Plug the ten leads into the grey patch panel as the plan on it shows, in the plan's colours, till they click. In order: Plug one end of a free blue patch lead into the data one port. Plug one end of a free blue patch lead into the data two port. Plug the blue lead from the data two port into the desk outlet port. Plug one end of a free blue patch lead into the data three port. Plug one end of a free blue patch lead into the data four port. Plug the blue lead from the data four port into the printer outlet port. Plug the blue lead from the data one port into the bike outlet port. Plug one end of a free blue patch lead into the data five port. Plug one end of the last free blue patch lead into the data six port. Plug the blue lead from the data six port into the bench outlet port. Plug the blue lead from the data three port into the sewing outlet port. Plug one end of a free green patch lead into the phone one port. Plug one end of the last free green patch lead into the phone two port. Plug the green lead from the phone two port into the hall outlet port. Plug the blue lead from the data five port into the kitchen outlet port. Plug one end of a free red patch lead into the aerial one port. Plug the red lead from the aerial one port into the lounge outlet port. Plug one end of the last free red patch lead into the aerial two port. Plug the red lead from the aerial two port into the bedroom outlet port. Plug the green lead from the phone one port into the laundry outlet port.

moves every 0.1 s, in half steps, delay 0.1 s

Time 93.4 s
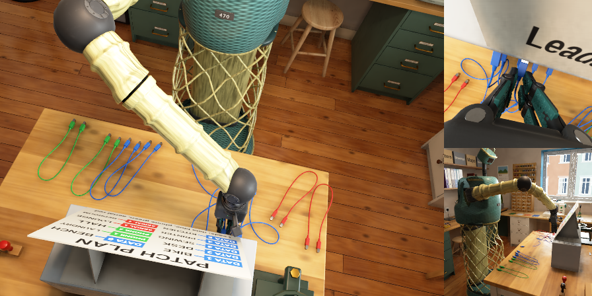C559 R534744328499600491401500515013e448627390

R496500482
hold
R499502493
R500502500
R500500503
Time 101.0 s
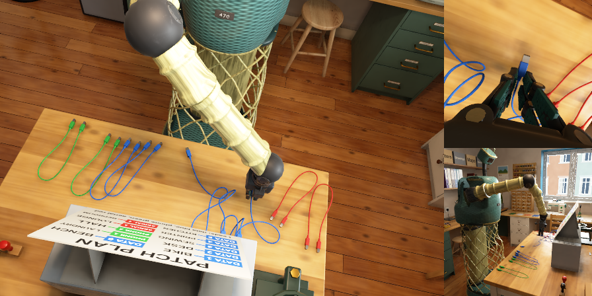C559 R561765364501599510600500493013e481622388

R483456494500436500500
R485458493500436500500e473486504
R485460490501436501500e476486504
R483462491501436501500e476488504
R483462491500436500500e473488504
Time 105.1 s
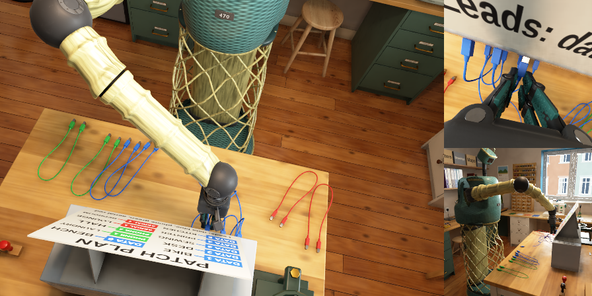C559 R523744331498599490401500516013e436628394

hold
R497500489
R497500483
R497500480
R496500479
R497500483
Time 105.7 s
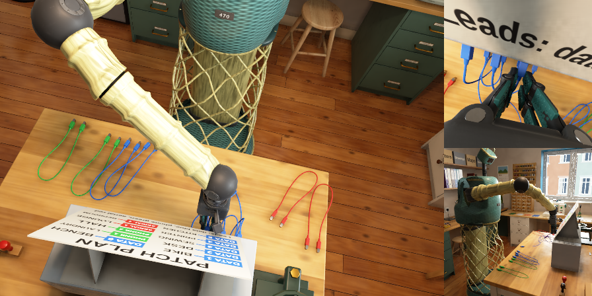C559 R522744329498600491401500516013e436629393

hold
R499500496
R501500501
R500500503
hold
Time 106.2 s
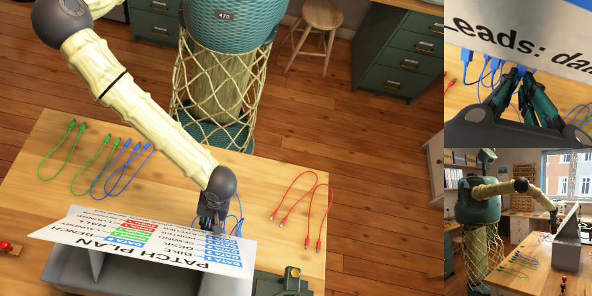C559 R522744328498599490401500516013e436629393

hold
R501500501500500500517
hold
hold
hold
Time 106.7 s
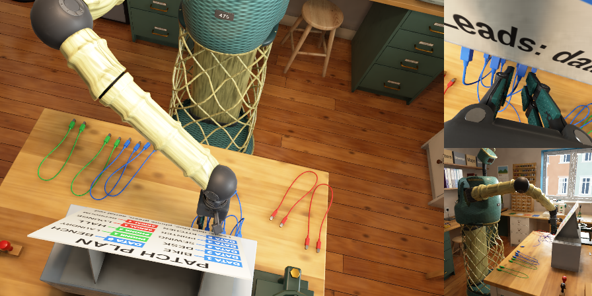C559 R522744329498599490401500516030e436629393

R500492503
R501480507
R498464516500510500500
R496452527500528500500
R486450539499544501500
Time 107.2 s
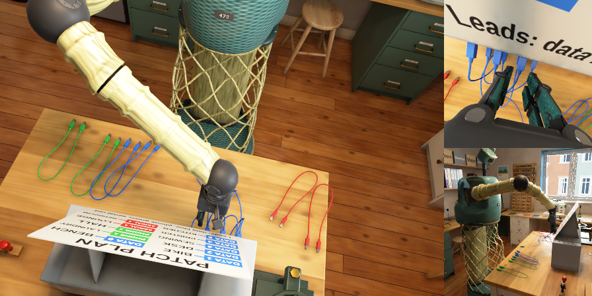C559 R522739331498599490402500522030e435626394

R470462552499556501500e480442522
R460476559500562500500e474446525
R454488559500562500500
R453494558501564501500
R454498556500564503500
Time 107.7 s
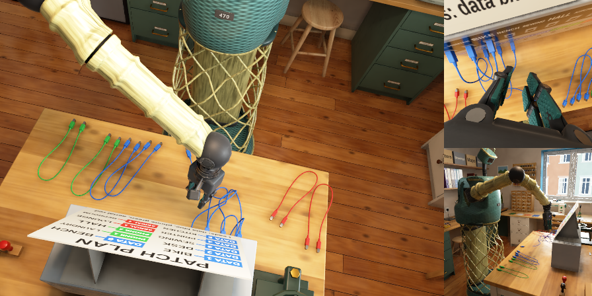C559 R513731346492599491427501568030e429612400

R457498553500564503500
R459500552501564501500
R460500548501564501500
R460502548501564501500
R460502548501564501500
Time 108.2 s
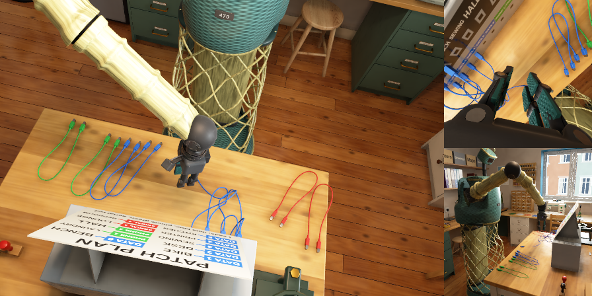C559 R501731359487599497479500598030e423604406

R461502549500564503500
R461502546500564503500
R463504545501564501500
R464508546501564501514
R464510546501564501500
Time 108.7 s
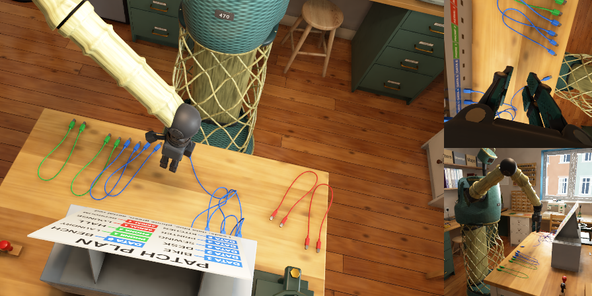C559 R491732372487599505538500592030e416599412

R463512545503564503500
R463516545504564501500
R466520545503562500500
R464524544501562501500
R466528542501564501500
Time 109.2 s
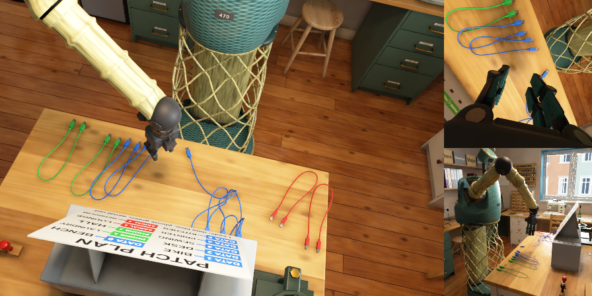C559 R481737384492599513584500555044e408598417

R467532541501564501500
R469536542503564500500
R469540542503562500500
R467546541503564500500
R469548539500562500500
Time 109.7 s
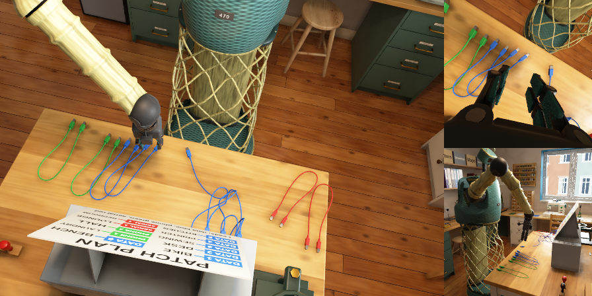C559 R472747396501598518600500498044e400601422

R470552538500562500500
R470556538503560500500
R476556532503552500500
R481554524500542500500
R490544513500530500500
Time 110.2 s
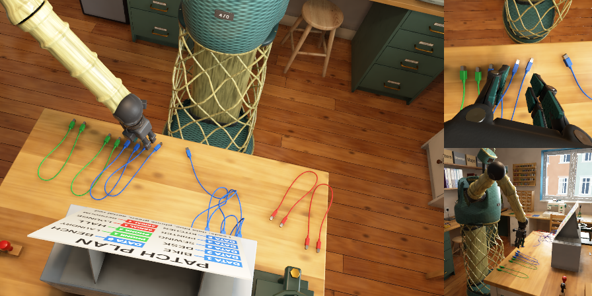C559 R464762405510598516584500446044e394607424

R497530506500514500500
R499518501
R501508501
hold
hold
